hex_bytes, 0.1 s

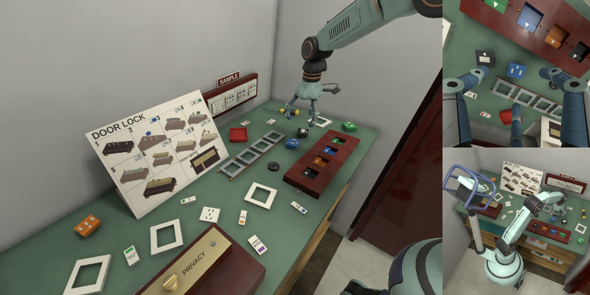R 303 398 704, 0 100 -1, -73 0 -68, 93, tips 0 -60 147, 45 26 147, -45 26 147. Base. Camera 547, -4 60 80, 100 6 0

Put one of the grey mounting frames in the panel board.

6F481A8BE7FB8007EE54A80081A800800800800800800800800800800
